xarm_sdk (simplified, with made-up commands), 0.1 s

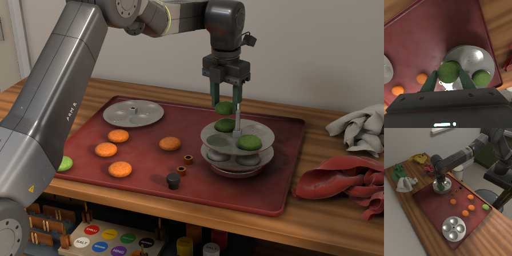R 331 645 140, 1 3 -100, 88 -47 0, 53. Base. Camera 502 -521 702, -19 86 -47, 98 21 -1
arm.set_servo_cartesian([330.9, 644.5, 140.2, -179.9, -1.8, 62.2])
arm.set_gripper_position(411)
base.move(0.0, 0.0, 0.0)

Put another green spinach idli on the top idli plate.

arm.set_servo_cartesian([366.2, 645.3, 138.6, -180.1, -2.2, 53.6])
arm.set_gripper_position(402)
base.move(-0.2, -0.1, 0.0)
